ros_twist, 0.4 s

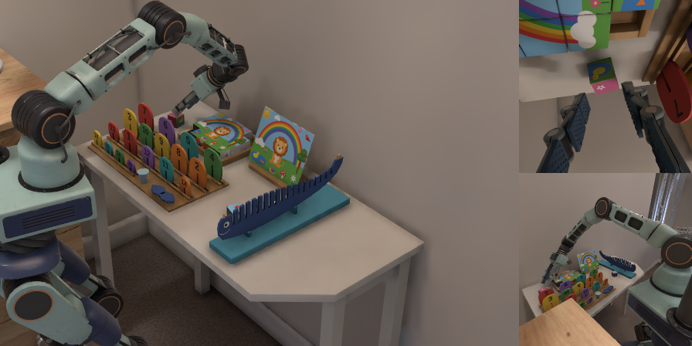R 521 401 75, -31 60 -74, -89 -46 0, 44. Base. Camera -292 -1671 1312, 38 74 -55, 89 -45 1

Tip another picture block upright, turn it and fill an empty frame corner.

twist: {linear: {x: 0.000, y: 0.001, z: -0.065}, angular: {x: -0.01, y: 0.00, z: 0.03}}
gripper: {position: 0.044}
cmd_vel: {linear: {x: 0.000, y: 0.000}, angular: {z: 0.000}}
